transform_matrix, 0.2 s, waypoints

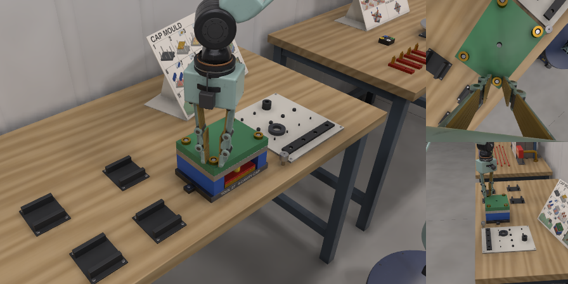R 615 -515 129, 0 0 -100, -50 87 0, 32. Camera 1166 99 780, -53 -60 -60, -75 66 0
matrix: -0.866 -0.501 0.004 0.615 -0.501 0.866 0.000 -0.515 -0.003 -0.002 -1.000 0.129; gripper: 0.032

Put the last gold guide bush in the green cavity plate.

matrix: -0.865 -0.501 0.004 0.615 -0.501 0.865 -0.001 -0.515 -0.003 -0.003 -1.000 0.136; gripper: 0.048
